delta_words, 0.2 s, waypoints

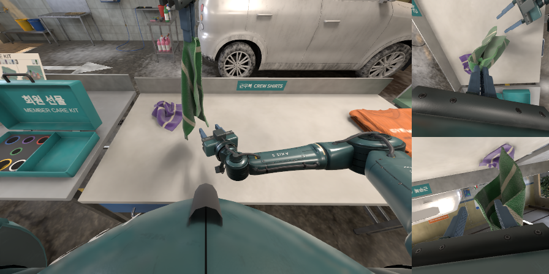R 13 390 390, -34 24 91, -94 0 -35, 55. L -42 95 433, 0 96 28, -50 24 -83, 4. Base. Head 0 48. Camera 1392, 0 74 67, 100 0 0

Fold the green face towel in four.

R left 1 down 1 away 6 tipaway 0 open 1 L right 0 tipaway 0 close 4 B500500500 E499500
